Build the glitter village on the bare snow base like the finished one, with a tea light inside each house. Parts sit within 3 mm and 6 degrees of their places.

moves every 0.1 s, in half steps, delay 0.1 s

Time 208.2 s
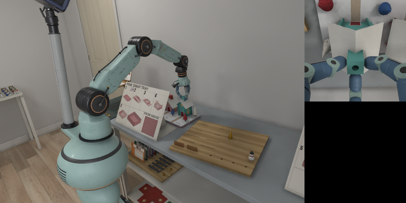C522 R545638599508599506481495598024t500476646i520512646m488507643e483540541

R500486500t500494500m488507503
R501472497t500499500m493504501
R505464490m496502501
R511464477
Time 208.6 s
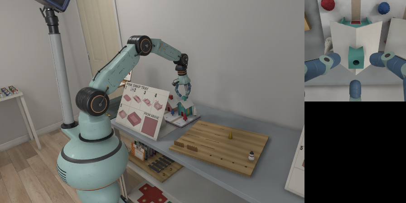C522 R546635599508599506481495598046t500468647i527516646m474515646e482539541

R525476454
R538492432499500503500
R548506416497502503500
R552514409497502503500
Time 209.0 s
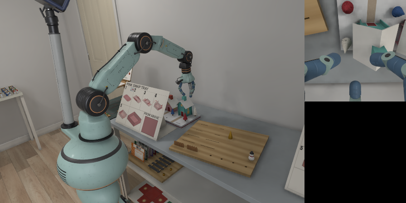C522 R552631587507600506481495598047t500468647i527516646m473515647e484535535

R554516408
R552516409496500501500
R550516405496502501500
R553516406497502503500
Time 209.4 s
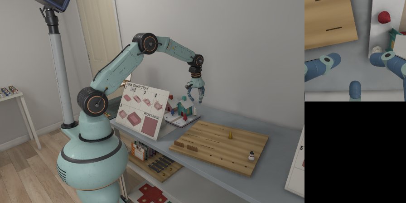C522 R563634567506600504482497598047t500468647i528516646m473515647e490536527

R551516407
R553516406
R553516406498502501500
R552516409496502501500
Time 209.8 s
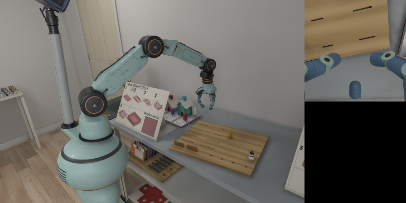C522 R574637547504600503482498598047t500468647i528516646m473515647e497539518

R552516409496502501500
R553516406497502503500
R552516409
R549520414498500501500
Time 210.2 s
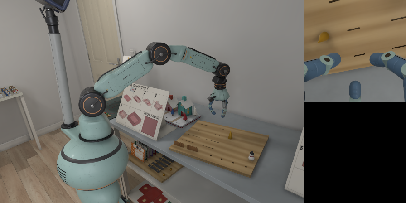C522 R585641526501600501484499599047t500468647i528516646m473515647e505546509

R540534430498500501500
R529550448
R516554472
R506550487497500499500
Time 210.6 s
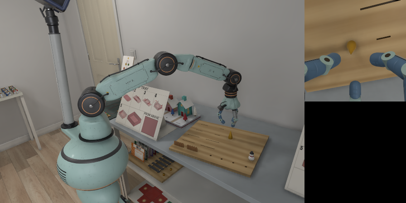C522 R593649512500600500484500599047t500468647i528516646m473515647e511557502

R501532497
hold
hold
hold
R500518500t500505500i496498500m504498500
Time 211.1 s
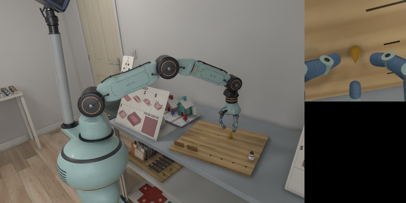C522 R593655511501600499484501599047t500468647i528516646m473515647e513561502

R500538500
R501548502t500505500m504498500
R501548502t500505500i496498500m504498500
R500540500t500505500i496498500m504498500
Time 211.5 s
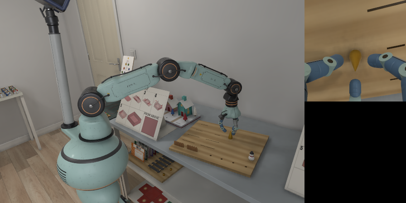C522 R593661512501600499484501599038t500473647i524514646m477514647e514565502

R500528500t500505500i496498500m504497500
R500514500t500505500i496498500m504497500
Rt500505500i496498500m504497500
Rt500505500i496498500m505498500
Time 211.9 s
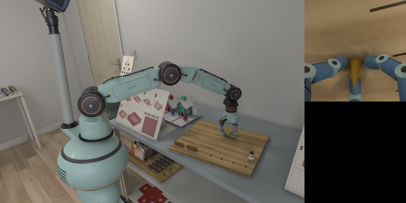C522 R594668512501600499484501599027t500480647i520512646m481511647e515569502

Rt500505500i496498500m505498500
Rt500505500i496498500m505498500
Rt500499500i496497500m502498500
Rt500499499i499499500m500500499
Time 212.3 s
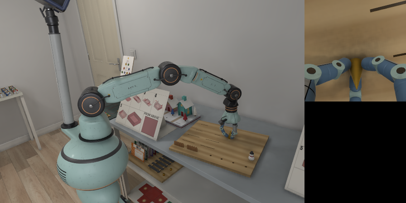C522 R594667512501600499484501599017t500485647i515509646m486509647e515569502

Rt500506498i496497498m506496497
Rt500511496i492495495m511494494
Ri491495495
Rm510494495
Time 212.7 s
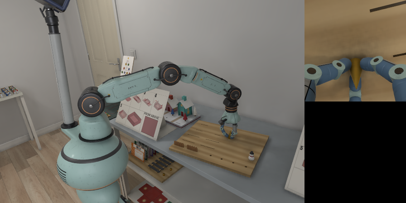C522 R594667512501600499484501599015t500486647i514508646m486508647e515569502

hold
hold
R500488500
R500476500
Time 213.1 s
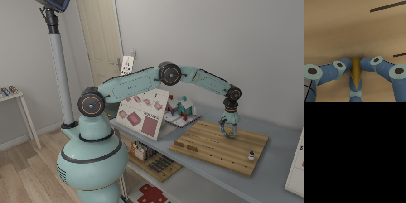C522 R594667512501600499484501599014t500486647i514508646m487508647e515569502

R500462500
R500458500
R500472500
hold
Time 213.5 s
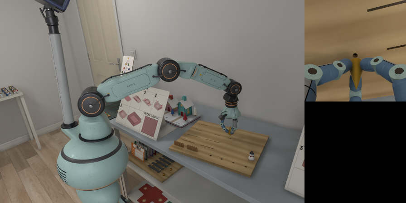C522 R594660512501600499484501599014t500486647i514508646m487508647e514564502

hold
hold
R491486516500504500500
R479472537500506500500
R467464558500508500500
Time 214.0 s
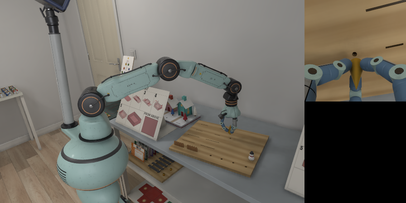C522 R593658513501600499485501599014t500486647i514508646m487508647e513562502

R457464573500510500500
R453464579502510499500
R450464584502510499500
R448466585501510502500
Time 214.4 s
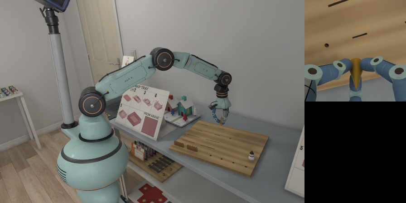C522 R584651527502600500492500600014t500486647i514508646m487508647e507551510

R450470582501510502500
R450470584500512500500
R451468586500512500500
R452468584503510501500m509493495
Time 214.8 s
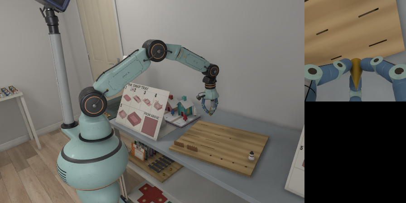C522 R573643546502600500500500600014t500486647i514508646m487508647e499543519

R452468584503510501500
R451468582500510500500
R450468584500512500500
R450468584502512499500
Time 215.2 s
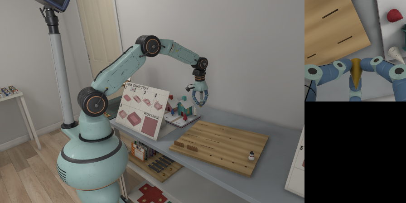C522 R563637564502600500508500600014t500486647i514508646m487508647e492538526

R450470584503510501500
R452470584501510502500
R452472584500510500500
R456480576502510499500
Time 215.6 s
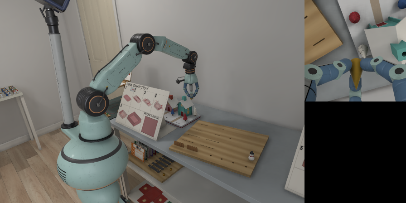C522 R552630583502600500516499599014t500486647i514508646m487508647e486536534

R460486568502510499500
R476504542
R489518518
R497514505
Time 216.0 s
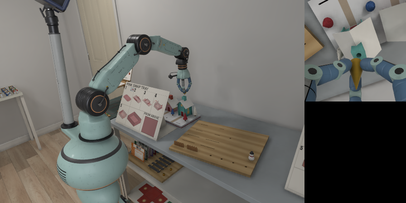C522 R544627597503600501523499597014t500486647i514508646m487508647e482538540

hold
R500500500
hold
hold
R500502500501500502500
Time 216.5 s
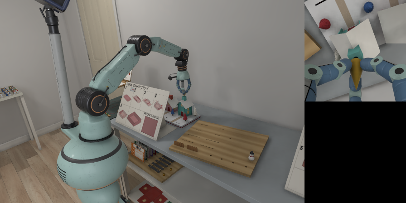C522 R544629598503600501523498597014t500486647i514508646m487508647e482539541

R498504501501498502500
R498508501
R498510501
R500510500
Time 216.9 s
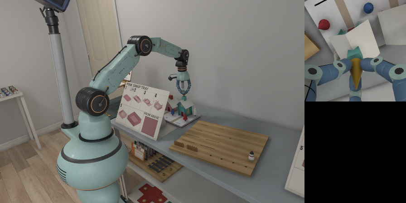C522 R544630598502600501522498598014t500486647i514508646m487508647e482539541

R500510500
R499508498
R499506498
hold
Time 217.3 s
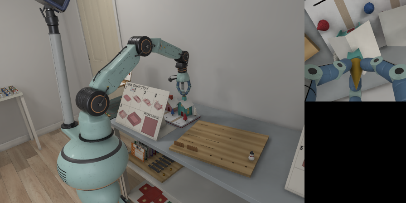C522 R543632597502600501522498598014t500486647i514508646m487508647e483540541

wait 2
R500502500t500504498i495497498m504496498
Rt500499500i499500500m501500500
Rt500498500i502501500m498501500
Rt500496500i504502500m497502500
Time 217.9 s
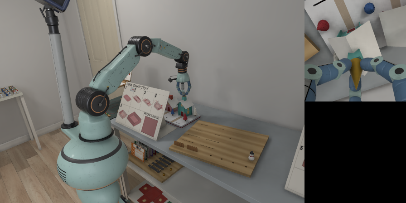C522 R544633597502600501522498598016t500485647i514509646m486508647e483540541

Rt500489500i509505500m491505500
R501498502t500484500i513507500m487507500
R500488500i509505500m490506500
R500472500t500494500i505503500
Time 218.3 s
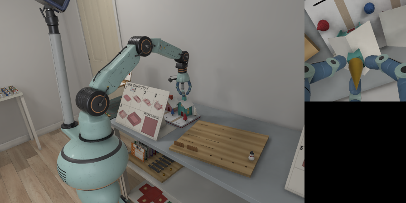C522 R544632598502600501522498598036t500474647i522513646m478513647e483540541

R503450501498492501500
R503438501497484503500
R497444492497478503500
R492460482497472503500
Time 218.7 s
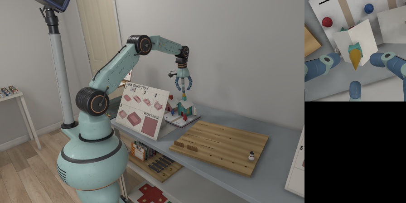C522 R544623598501600500516500599048t500468647i527516647m473516647e482538540

R483480468497468505500
R477498457497464505500
R474506454497464505500
R474508454496464506500
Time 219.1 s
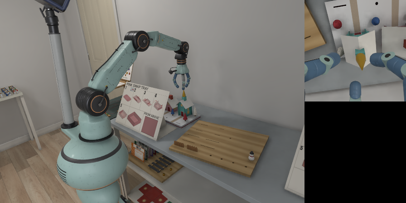C522 R540618591498600498493501600048t500468647i527516647m472516647e479532537

R475512458496464508500
R477516461498464507500
R478522465498464507500
R480528471498462507500
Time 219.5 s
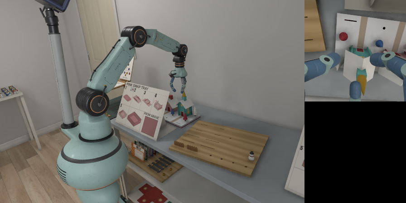C522 R535620582495600496466502594048t500468647i527516647m472516647e477526532

R483536480498464507500
R485542486498464507500
R486548490498464507500
R485552494499464509500
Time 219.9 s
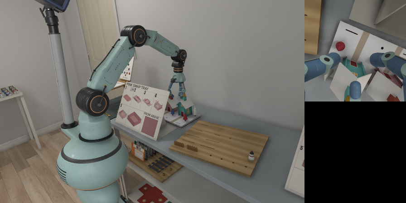C522 R531628577491599492441501581048t500468647i527516647m472516647e477526532

R485552494501464508500
R485554492501464508500
R482558489501464508500
R477566487501466508500
